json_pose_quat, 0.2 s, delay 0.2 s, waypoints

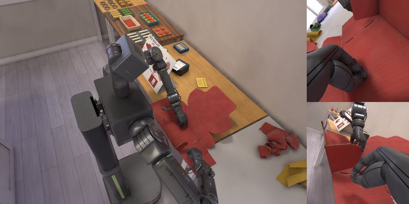R 324 -206 869, -5 48 -87, 51 76 39, 0, tips 10 37 104, 19 39 102, 2 42 106, -11 43 103, -23 44 92. L 403 3 833, 1 -6 -100, -16 98 -6, 0, tips 11 -38 99, 20 -37 104, 3 -39 103, -10 -42 102, -23 -75 92. Base. Camera -75 -518 1884, 30 57 -77, 89 -45 1
{"right": {"position": [0.324, -0.206, 0.869], "rotation": [0.089, -0.253, -0.934, -0.235], "gripper": 0.000, "thumb": [0.010, 0.037, 0.104], "index": [0.019, 0.039, 0.102], "middle": [0.002, 0.042, 0.106], "ring": [-0.011, 0.043, 0.103], "little": [-0.023, 0.044, 0.092]}, "left": {"position": [0.403, 0.003, 0.833], "rotation": [0.003, -0.083, 0.996, -0.029], "gripper": 0.000, "thumb": [0.011, -0.038, 0.099], "index": [0.020, -0.037, 0.104], "middle": [0.003, -0.039, 0.103], "ring": [-0.010, -0.042, 0.102], "little": [-0.023, -0.075, 0.092]}, "base": [0.000, 0.000, 0.000]}

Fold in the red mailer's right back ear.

{"right": {"position": [0.417, -0.252, 0.879], "rotation": [0.196, -0.382, -0.872, -0.233], "thumb": [0.010, 0.037, 0.103], "middle": [0.002, 0.042, 0.107]}, "left": {"position": [0.402, 0.005, 0.826], "rotation": [0.002, -0.091, 0.996, -0.026], "thumb": [0.007, -0.035, 0.100], "index": [0.023, -0.043, 0.105], "middle": [0.002, -0.042, 0.106]}}
